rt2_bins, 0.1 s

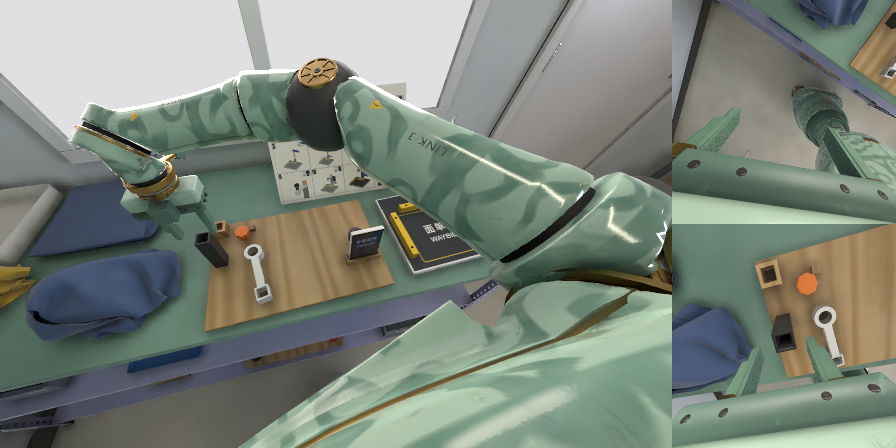R 540 77 149, 0 0 -100, -28 -96 0, 56. L 275 366 346, 0 0 -100, 0 -100 0, 110. Base. Head -30 52. Camera 153 -38 530, 53 -31 -79, -51 -86 0

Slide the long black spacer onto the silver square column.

0 128 128 120 128 128 128 125 128 128 128 128 128 128 0 128 128 128 128 128
